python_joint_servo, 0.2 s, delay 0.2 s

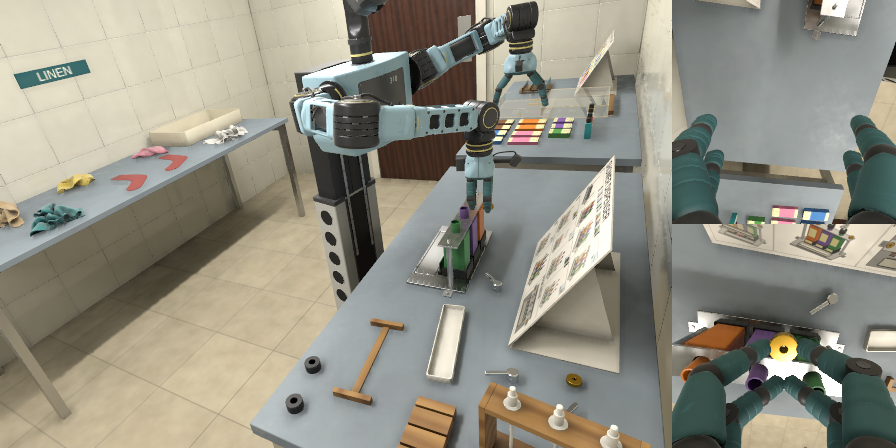R joints 96 28 -103 103 -88 79 -40, 437 -60 187, 1 0 -100, 42 -91 1, 19, tips 19 -18 131, 19 17 131, -19 7 128, -19 -7 128. L joints 120 73 -100 122 -72 101 -108, 378 278 348, 0 0 -100, -93 -36 0, 112, tips 19 66 131, 19 -67 131, -19 -66 131, -19 66 131. Torso joints 761. Base. Camera 911 -934 686, -68 57 -46, 70 69 -17
right.servo_j([1.669, 0.484, -1.804, 1.795, -1.535, 1.370, -0.702])
right.gripper.move(0.019)
right.move_thumb(0.019, -0.018, 0.131)
right.move_index(0.019, 0.017, 0.131)
right.move_middle(-0.019, 0.007, 0.128)
right.move_ring(-0.019, -0.007, 0.128)
left.servo_j([2.102, 1.266, -1.740, 2.135, -1.260, 1.771, -1.889])
left.gripper.move(0.112)
left.move_thumb(0.019, 0.066, 0.131)
left.move_index(0.019, -0.067, 0.131)
left.move_middle(-0.019, -0.066, 0.131)
left.move_ring(-0.019, 0.066, 0.131)
torso.move(0.761)
base.move(0.000, 0.000, 0.000)

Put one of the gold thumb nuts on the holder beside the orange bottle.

right.servo_j([1.661, 0.219, -1.749, 1.851, -1.531, 1.397, -0.481])
right.gripper.move(0.005)
right.move_thumb(0.019, -0.013, 0.129)
right.move_index(0.019, 0.010, 0.128)
right.move_middle(-0.019, 0.009, 0.129)
right.move_ring(-0.019, -0.010, 0.129)
left.servo_j([2.098, 1.270, -1.743, 2.140, -1.265, 1.765, -1.890])
left.gripper.move(0.111)
left.move_ring(-0.019, 0.065, 0.131)
torso.move(0.763)
